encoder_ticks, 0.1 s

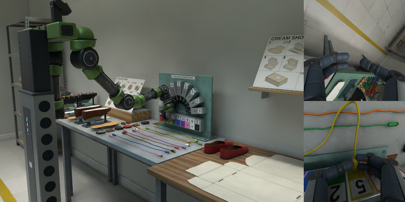R joints -4 38 63 -27 -92 -91, 723 -197 71, 15 24 -96, -9 97 23, 3, tips 0 -9 125, 12 11 131, -12 12 131. L joints 69 0 121 -45 -69 -132, 141 703 141, -13 45 -88, -45 76 46, 23, tips 0 20 130, 12 -19 130, -12 -19 130. Torso joints 597. Base. Camera -633 -1623 564, 64 75 -17, 76 -65 -1
2008,2484,2769,1745,1000,1015,3,0,-9,125,12,11,131,-12,12,131,2837,2043,3426,1532,1265,544,23,0,20,130,12,-19,130,-12,-19,130,597,0,0,2048

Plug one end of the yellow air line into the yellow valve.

2008,2503,2736,1744,1015,1022,0,0,12,108,12,-11,115,-12,-12,115,2834,2044,3425,1529,1264,546,23,0,21,130,12,-20,130,-12,-20,130,597,0,0,2048
